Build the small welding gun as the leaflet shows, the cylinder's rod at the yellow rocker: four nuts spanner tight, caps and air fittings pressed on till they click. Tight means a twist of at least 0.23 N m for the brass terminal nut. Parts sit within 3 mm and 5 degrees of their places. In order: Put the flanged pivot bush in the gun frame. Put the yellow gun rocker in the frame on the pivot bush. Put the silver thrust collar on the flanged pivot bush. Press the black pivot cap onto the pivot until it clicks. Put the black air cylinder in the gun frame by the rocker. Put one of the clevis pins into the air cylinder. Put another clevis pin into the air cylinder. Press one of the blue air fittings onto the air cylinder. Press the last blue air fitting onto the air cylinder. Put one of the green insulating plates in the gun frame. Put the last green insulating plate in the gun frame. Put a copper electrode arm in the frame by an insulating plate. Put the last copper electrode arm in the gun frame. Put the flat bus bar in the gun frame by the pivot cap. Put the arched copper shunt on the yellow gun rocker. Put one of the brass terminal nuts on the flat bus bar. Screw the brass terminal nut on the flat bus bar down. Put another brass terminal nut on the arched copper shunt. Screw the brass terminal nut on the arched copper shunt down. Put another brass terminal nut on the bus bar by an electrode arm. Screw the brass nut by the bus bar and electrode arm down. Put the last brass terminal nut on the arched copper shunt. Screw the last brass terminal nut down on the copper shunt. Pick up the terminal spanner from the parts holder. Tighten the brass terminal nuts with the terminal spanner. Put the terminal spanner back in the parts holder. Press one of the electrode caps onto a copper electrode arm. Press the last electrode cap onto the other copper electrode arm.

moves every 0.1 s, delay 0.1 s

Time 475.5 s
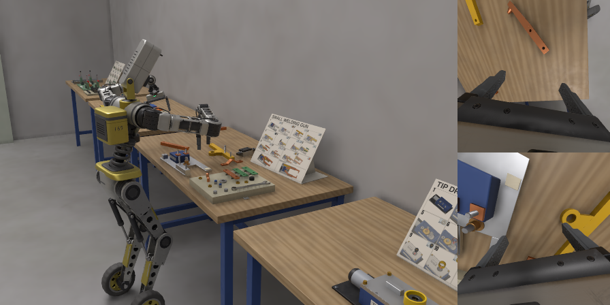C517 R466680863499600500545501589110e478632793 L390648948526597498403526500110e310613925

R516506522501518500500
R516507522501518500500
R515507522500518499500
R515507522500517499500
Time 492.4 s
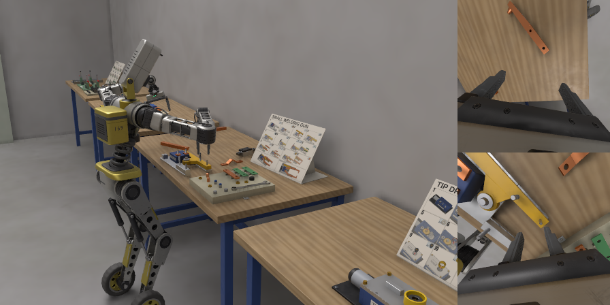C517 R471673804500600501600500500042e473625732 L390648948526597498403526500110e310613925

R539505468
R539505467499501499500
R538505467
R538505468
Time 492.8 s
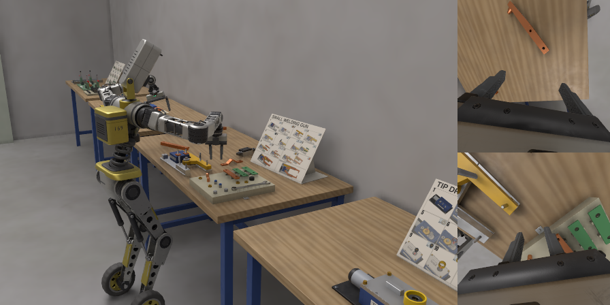C517 R488676790500600501600500499042e465621721 L390648948526597498403526500110e310613925

R539505468500501500500
R539505468
R538505468
R538505468
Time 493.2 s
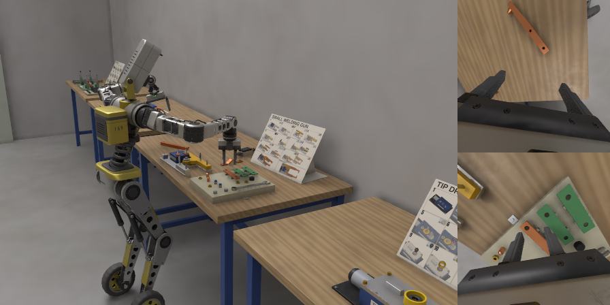C517 R506678776500600501600500498042e462619718 L390648948526597498403526500110e310613925

R539505468500501499500
R539505468
R536505469
R533505472499501500500
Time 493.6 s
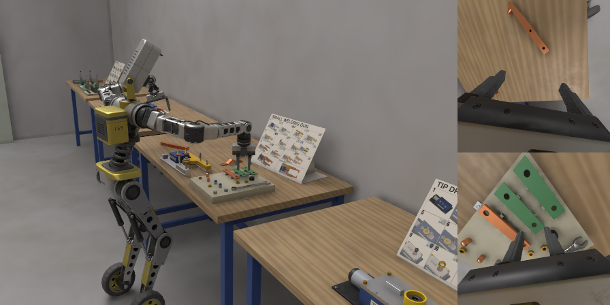C517 R523680761500600501600500497042e464620719 L390648948526597498403526500110e310613925

R524503480
R511501492
hold
hold
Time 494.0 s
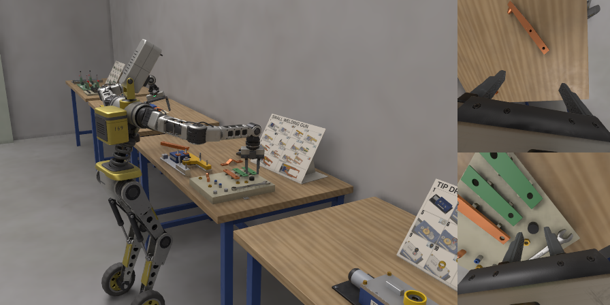C517 R529681756500600501600500496042e466622722 L390648948526597498403526500110e310613925

R500500500
hold
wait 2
R500508500
R499516500
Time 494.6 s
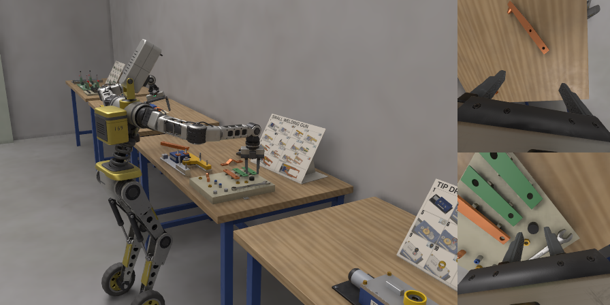C517 R529682756500600500600500496042e466622722 L390648948526597498403526500110e310613925

R499519500
R500517500
R500510500
hold
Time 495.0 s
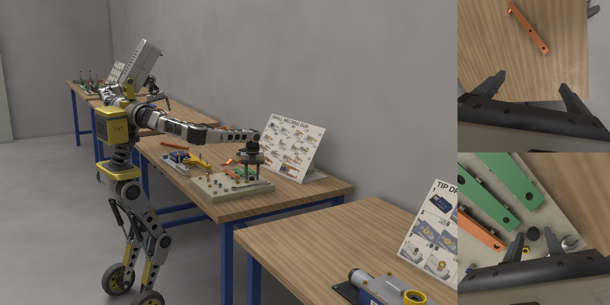C517 R529689756500600500600500496042e466623722 L390648948526597498403526500110e310613925

hold
R500500500500500500460
R500500500500500500460
R500500500500500500464
hold
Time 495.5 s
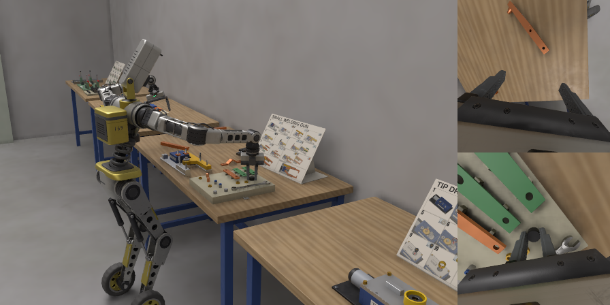C517 R529689756500600500600500496025e466623722 L390648948526597498403526500110e310613925

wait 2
R497486503
R491474508
R478478518500499500500
R466489528
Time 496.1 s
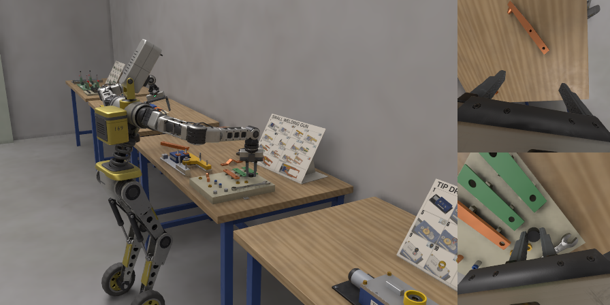C517 R526682759500600500600500496025e464621720 L390648948526597498403526500110e310613925

R461494533
R460495534
R460495534
R459495534500499500500
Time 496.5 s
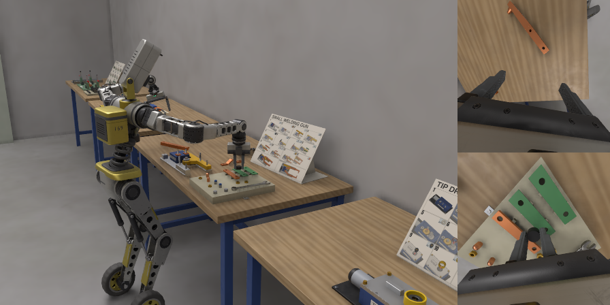C517 R509679773501600500600499497025e462620718 L390649948526597498403526500110e310613925

R460496534
R460496534501499501500e508502508
R460495534e512502512
R460495534
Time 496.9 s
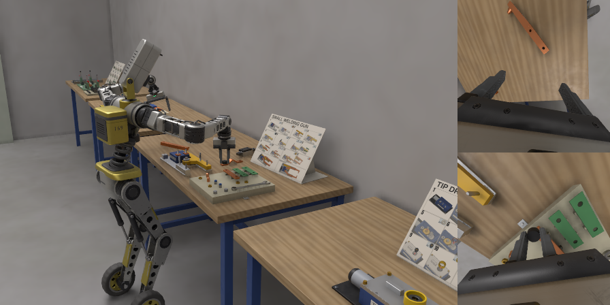C517 R491677788501600501600499498025e465621721 L390648948526597498403526500110e310613925

R460495534500499500500
R460495533
R461495533
R461495534500499501500
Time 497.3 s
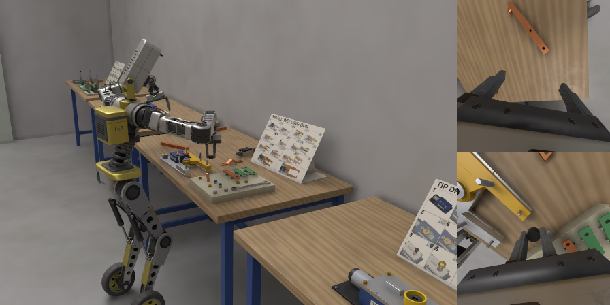C517 R473674803501600500600499499025e473625733 L390648948526597498403526500110e310613925

R461495534
R460496534
R460501532
R462508530e509510551
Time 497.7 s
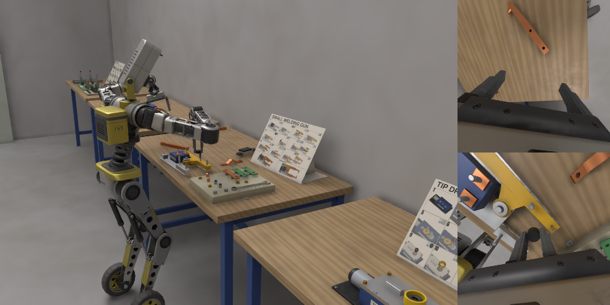C517 R455673818501600500600499500025e481630754 L390648948526597498403526500110e310613925

R469516525
R478520518501499500500
R488514510
R495505504
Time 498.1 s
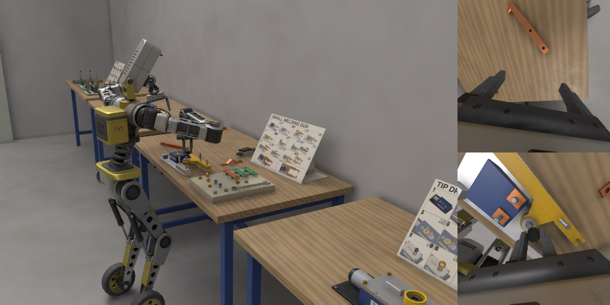C517 R443680828501600500600499501025e481635768 L390649948526597498403526500110e310613925

hold
R500501500
hold
hold
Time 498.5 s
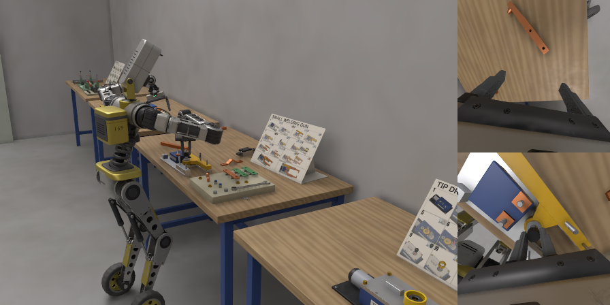C517 R442680828501600501600499501025e481635768 L390648948526597498403526500110e310613925

hold
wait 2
R500506499
R500511499499500501500
R500512499
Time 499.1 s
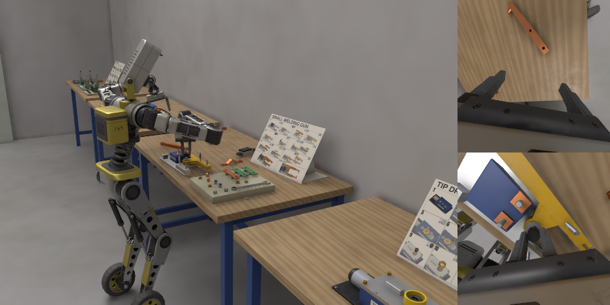C517 R442683828500600500600500501025e481637768 L390648948526597498403526500110e310613925

R500510500
hold
R500502500
hold
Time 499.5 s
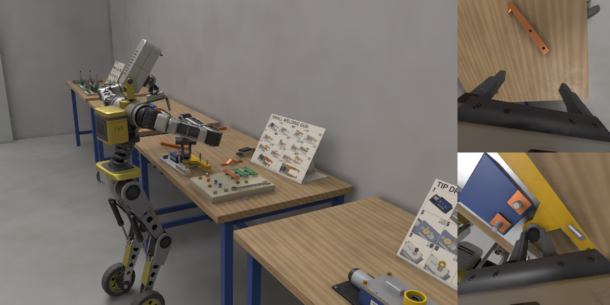C517 R442685828500600500600500501025e481638767 L390648948526597498403526500110e310613925

hold
R500503500
R500505500
R500507500
R500509500500500500500
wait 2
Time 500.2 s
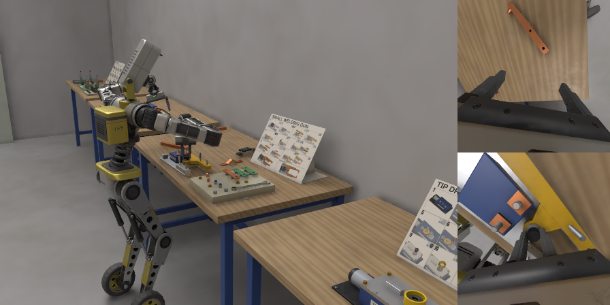C517 R442686828500600500600500501025e480638767 L390648948526597498403526500110e310613925

R500505500
R500502500
R500500500
hold
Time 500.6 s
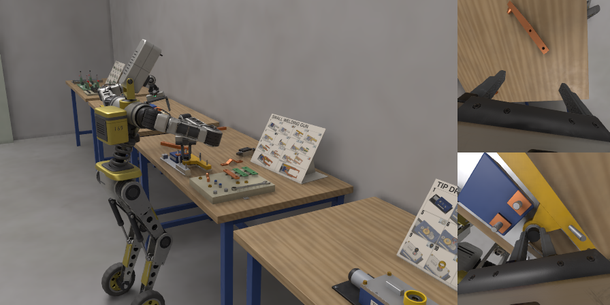C517 R442686828500600500600500501025e480638767 L390649948526597498403526500110e310613925

R500499500
hold
R500498500
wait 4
R500499500
R500500500500500500513
hold
hold
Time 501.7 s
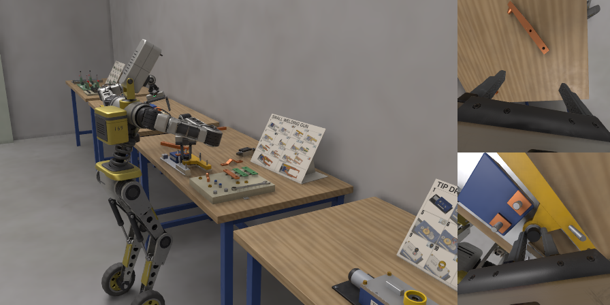C517 R442686828500600500600500501038e480638767 L390648948526597498403526500110e310613925

hold
R500498500
R501487501
R502474503
R505470509
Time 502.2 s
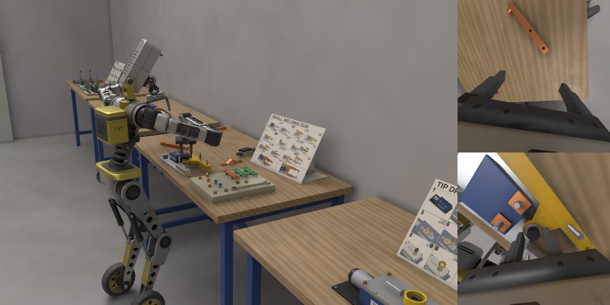C517 R443682828500600500600500501038e481635768 L390648948526597498403526500110e310613925

R507474513
R505485509
R502495503
hold
